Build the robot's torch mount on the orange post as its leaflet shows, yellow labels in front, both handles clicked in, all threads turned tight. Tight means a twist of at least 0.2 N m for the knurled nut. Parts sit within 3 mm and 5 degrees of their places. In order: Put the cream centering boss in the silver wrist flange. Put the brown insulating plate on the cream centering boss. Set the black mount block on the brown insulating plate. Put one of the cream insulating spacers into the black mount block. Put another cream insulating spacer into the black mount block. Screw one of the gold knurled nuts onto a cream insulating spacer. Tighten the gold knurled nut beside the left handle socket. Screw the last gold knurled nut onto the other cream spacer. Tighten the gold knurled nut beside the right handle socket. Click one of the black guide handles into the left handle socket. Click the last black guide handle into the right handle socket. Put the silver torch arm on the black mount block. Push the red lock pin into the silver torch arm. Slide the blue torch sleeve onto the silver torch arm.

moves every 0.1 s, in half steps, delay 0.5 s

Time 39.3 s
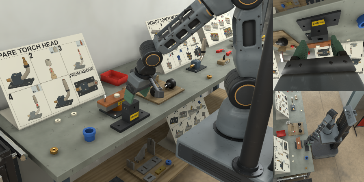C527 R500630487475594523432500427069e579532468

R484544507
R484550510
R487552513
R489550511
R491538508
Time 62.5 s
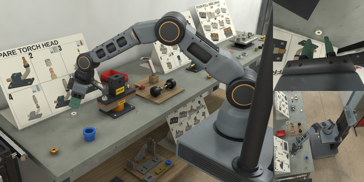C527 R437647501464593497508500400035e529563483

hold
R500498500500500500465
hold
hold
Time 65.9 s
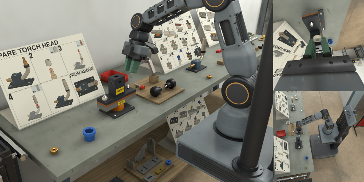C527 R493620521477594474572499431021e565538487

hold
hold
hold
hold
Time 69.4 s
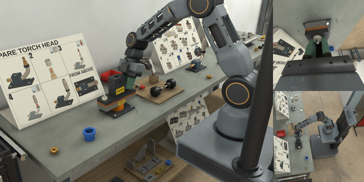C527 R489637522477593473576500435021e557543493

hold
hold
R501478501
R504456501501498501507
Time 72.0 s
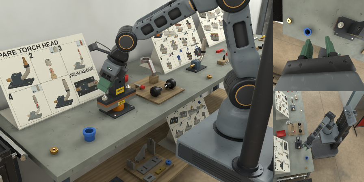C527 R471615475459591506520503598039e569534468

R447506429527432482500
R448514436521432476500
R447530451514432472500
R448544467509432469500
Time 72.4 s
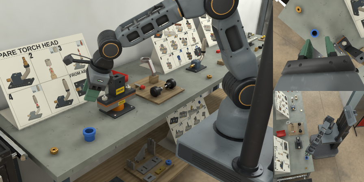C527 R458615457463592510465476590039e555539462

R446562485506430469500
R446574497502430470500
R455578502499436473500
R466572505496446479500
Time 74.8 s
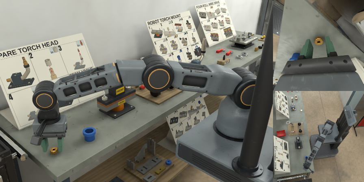C527 R433655439500600500400500492039e515591454

hold
R500498500
hold
hold
hold
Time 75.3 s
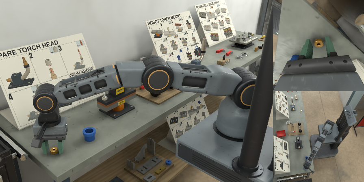C527 R433655439500600500400500492039e515591454

hold
R501480501
R507458507500498500500
R518440527500490500500
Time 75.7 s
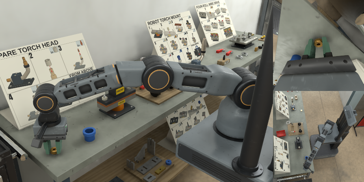C527 R433655439500600500400500492024e515591454

R532436550500482500500
R540434567500474500500
R547436574501470499500
R550446580501470499500
R553458585501468499500
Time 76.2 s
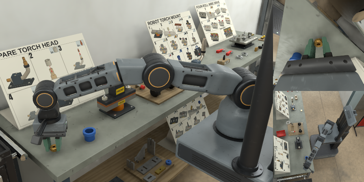C527 R433651440500600500400500492024e516588454

R556472591500466497500
R557482592500468497500
R556484594500468500500
R556482594500468500500
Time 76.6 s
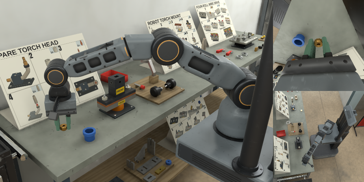C527 R441638453499600500403499475024e523569461

R556474591501468499500
R554470587501470499500
R549478578501472499500
R539492565501476499500
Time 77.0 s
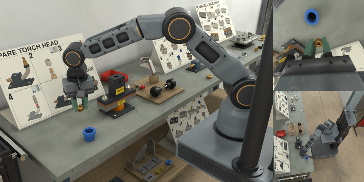C527 R452631472500600500412500452024e533556469

R524510538500484500500
R510522516500492500500
R503520503
hold
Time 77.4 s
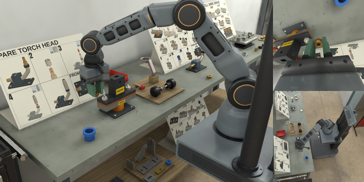C527 R465625493500600500427500431024e544547477

hold
hold
hold
hold
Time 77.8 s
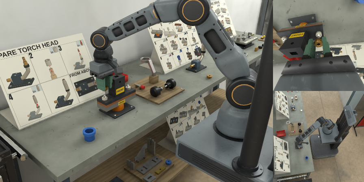C527 R470627500500600500435500424024e545546479

hold
R500502500
R499506501500498500500
R497508500
R499508499
R499508499
R500510500
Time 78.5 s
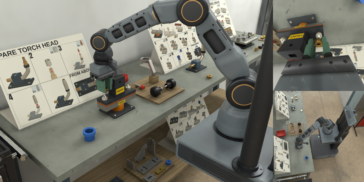C527 R469628500500600500435500424024e545546479

R500510500
R500510500
R500508500
R500510500
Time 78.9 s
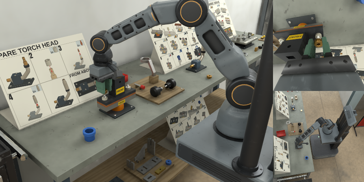C527 R469630500500600500435500424024e544547480

R500510500
hold
hold
R499502501500544500500
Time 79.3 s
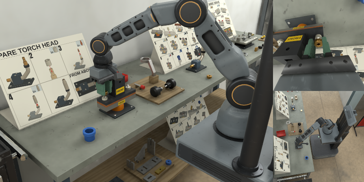C527 R469632500500600500435500424024e544548480

R499502501500588500500
R499502501499608501500
R499502501499610501500
R500502500499610501500
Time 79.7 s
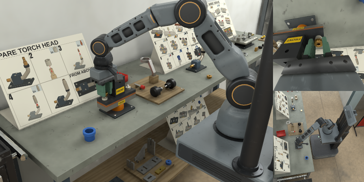C527 R469633500500600500435500424024e543548480

R500502500500610500500
R500502500500610500500
R500502500500610500500
R500502500499610501500
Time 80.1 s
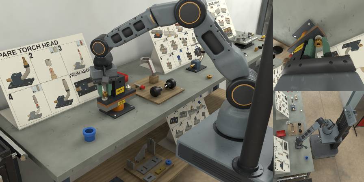C527 R469633500500600500401500484024e543548480

R500502500499610501500
R500502500500610500500
R500502500500610500500
R501502499499610501500
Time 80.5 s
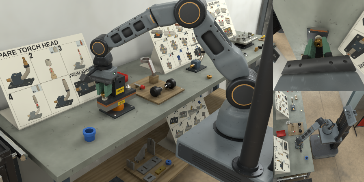C527 R469633500500600500414500551024e543548480

R501502499499610501500
R501502499499610501500
R501502499497610500500
R501502499497610500500
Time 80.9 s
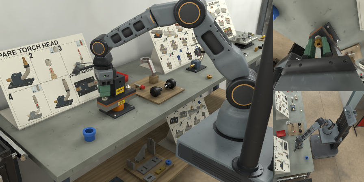C527 R469633500500600500477500597024e543548480

R501502499499610501500
R501502499499610501500
R500502497499610501500
R500502497499610501500
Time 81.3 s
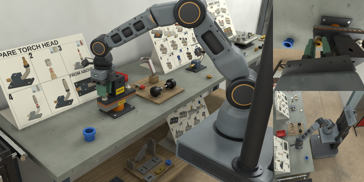C527 R469633500500600500562500578024e543548480

R500502497499608501500
R500502497499610501500
R500502497499610501500
R499502499499610501500
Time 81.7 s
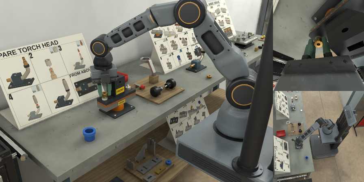C527 R469633500500600500598500519023e543548480

R499502499499610501500
R499502499499610501500
R499502499500602500510
R499502499500564500507
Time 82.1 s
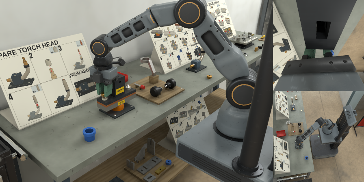C527 R469633500500600500582500443023e543548480

R499502499499518501500
R499502499500460500500
R500500500500412500500
R500500500500390500500
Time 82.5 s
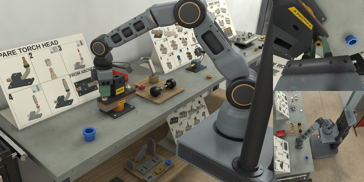C527 R469633500500600500517500401023e543548480

R500500500500388500500
R500500500500388500500
R500500500500388500500
R500500500500388500500
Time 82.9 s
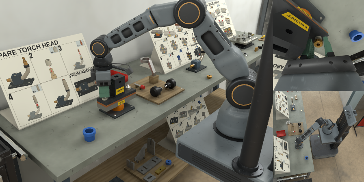C527 R469634500501600500519500402030e543548480

R500500500500386500500
R500500500500386500500
R501498501500388500500
R500498503500388500500
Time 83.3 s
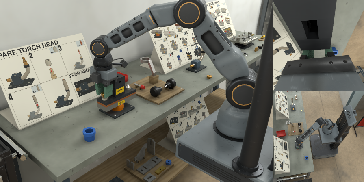C527 R469634500500600500590500457030e543548480

R500500500501388499500
R500502500501388499500
R500500500500388500500
R500500500500388500500
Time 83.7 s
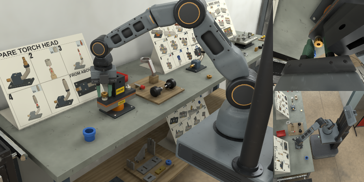C527 R469634500500600500596500528030e543548480

R500500500500388500500
R500500500500386500500
R500500500500386500500
R500500500501388499500
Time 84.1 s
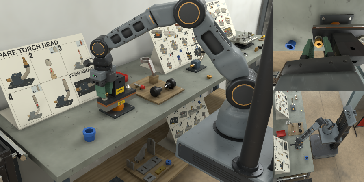C527 R469634500500600500536500593030e543548480

R500500500501388499500
R500500500500388500500
R500500500500388500500
R500500500500388500500
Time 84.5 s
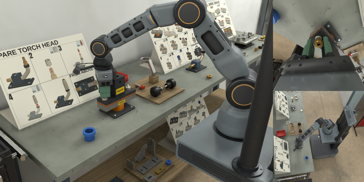C527 R469634500500600500464500593030e543548480

R500500500500388500500
R501500501500388500500
R501498501500386500500
R500498500500386500500
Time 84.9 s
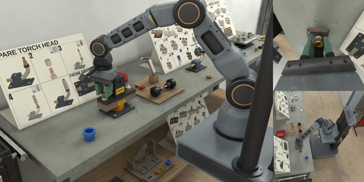C527 R469634500500600500407500537030e543548480

R500500500501396501487
R500500500501434501500
R500500500500474500500
hold
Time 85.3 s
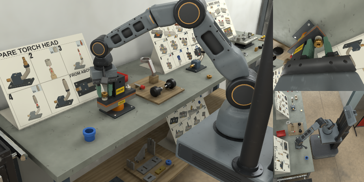C527 R469634500500600500410500457030e543548480

hold
hold
R500500500500502500492
hold
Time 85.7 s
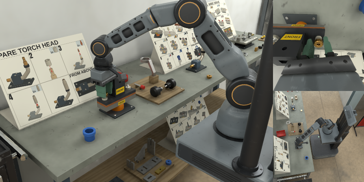C527 R469634500500600500450500413028e543548480

R500500500500500500500
hold
R500500500500508500500
R500500500500546500500
R500500500500586500500
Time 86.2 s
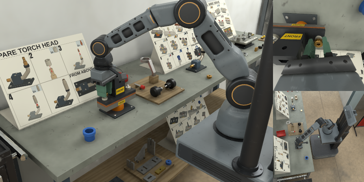C527 R469634500500600500450500413025e543548480

R500500500500608500500
R500500500500612500500
R500500500499612501500
R500500500499612501500
R500500500499614501500
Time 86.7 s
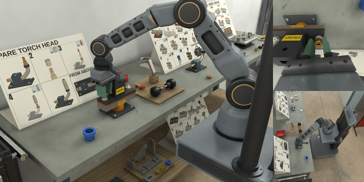C527 R469634500500600500439500421025e543548480

R500500500500614500500
R500500500500612500500
R500500500500612500500
R500500500499612501500
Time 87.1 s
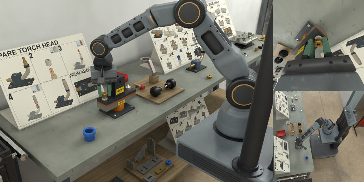C527 R469634500500600500400500499025e543548480

R500500500499612501500
R500500500500614500500
R500500500500614500500
R501500499499612501500
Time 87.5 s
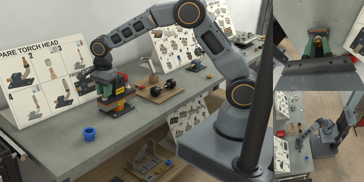C527 R469634500500600500424500566025e543548480

R501500499499612501500
R501500499500612500500
R501500499500612500500
R501500499499614501500
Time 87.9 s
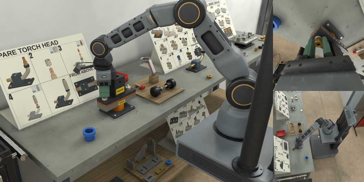C527 R469634500500600500497500600025e543548480

R501500499499614501500
R500500500499612501500
R500500500499612501500
R499500499499612501500
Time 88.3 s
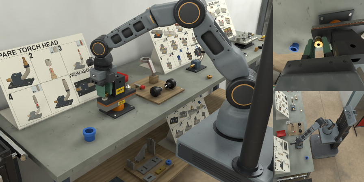C527 R469634500500600500572500570025e543548480

R499500499499612501500
R499500499499612501500
R499500499500614500500
R499500499500614500500
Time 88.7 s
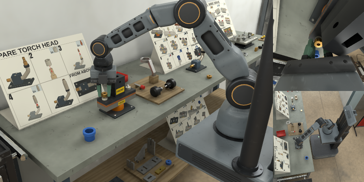C527 R469634500500600500600500494025e543548480

R499500499500604500510
R499500499499566501506
R499500499500518503500
R500500500501458501500
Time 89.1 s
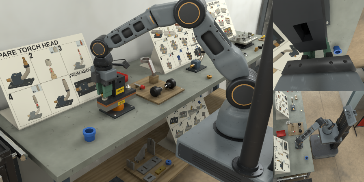C527 R469634500500600500555500417025e543548480

R500500500500412500500
R500500500501392499500
R500500500501388499500
R500500500500386500500
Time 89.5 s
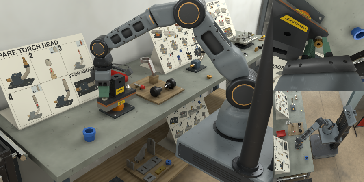C527 R469634500500600500499500400025e543548480

R500500500500386500500
R500500500500388500500
R500500500501388499500
R501500501501388499500
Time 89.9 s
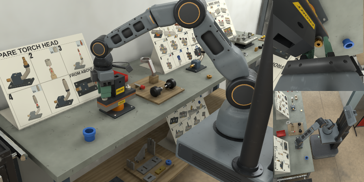C527 R469634500500600500548500412031e543548480

R500500500500388500500
R500500500500388500500
R500500500501388499500
R500500500501388499500
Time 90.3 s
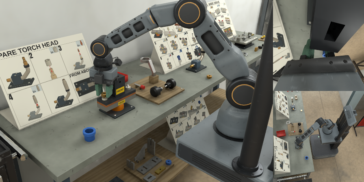C527 R469634500500600500597500476031e543548480

R500500500501386499500
R500500500500386500500
R500500500500388500500
R500498500501388499500
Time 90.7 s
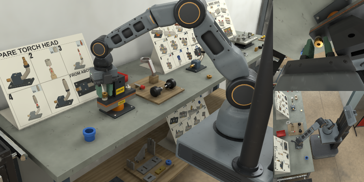C527 R469634500500600500583500555031e543548480

R501500501501388499500
R500500500501388499500
R500500500500388500500
R500500500500388500500
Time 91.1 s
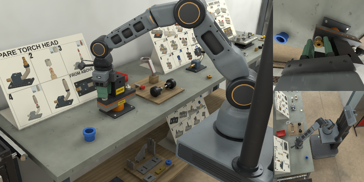C527 R469634500500600500515500599031e543548480

R501500501500388500500
R500500500501386499500
R500500500501386499500
R500500500500388500500
